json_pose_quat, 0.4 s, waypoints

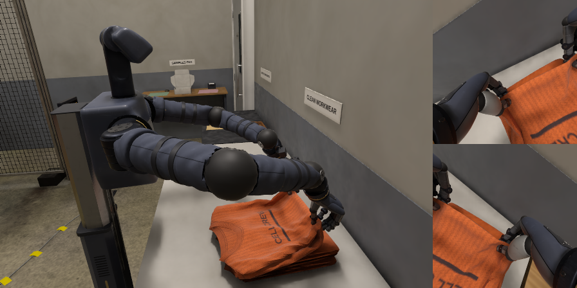R 601 -267 960, -14 17 -98, 99 7 -13, 1, tips 18 34 125, 22 51 126, 4 50 124, -12 47 120, -28 49 110. L 597 -85 959, -13 -17 -98, -99 4 13, 0, tips 17 -41 123, 20 -57 126, 4 -56 126, -13 -49 122, -28 -50 109. Base. Camera 190 -897 1499, 15 92 -36, 98 -18 -5
{"right": {"position": [0.601, -0.267, 0.960], "rotation": [0.108, -0.680, -0.725, -0.014], "gripper": 0.001, "thumb": [0.018, 0.034, 0.125], "index": [0.022, 0.051, 0.126], "middle": [0.004, 0.050, 0.124], "ring": [-0.012, 0.047, 0.120], "little": [-0.028, 0.049, 0.110]}, "left": {"position": [0.597, -0.085, 0.959], "rotation": [0.106, 0.694, -0.712, 0.015], "gripper": 0.000, "thumb": [0.017, -0.041, 0.123], "index": [0.020, -0.057, 0.126], "middle": [0.004, -0.056, 0.126], "ring": [-0.013, -0.049, 0.122], "little": [-0.028, -0.050, 0.109]}, "base": [0.000, 0.000, 0.000]}

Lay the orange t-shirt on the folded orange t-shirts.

{"right": {"position": [0.620, -0.266, 0.933], "rotation": [0.107, -0.680, -0.725, -0.014], "gripper": 0.000, "thumb": [0.019, 0.066, 0.111], "index": [0.019, 0.031, 0.117], "middle": [0.004, 0.045, 0.121], "ring": [-0.011, 0.046, 0.120], "little": [-0.027, 0.050, 0.110]}, "left": {"position": [0.616, -0.085, 0.933], "thumb": [0.019, -0.066, 0.111], "index": [0.020, -0.039, 0.118], "middle": [0.005, -0.047, 0.121], "little": [-0.027, -0.050, 0.109]}}
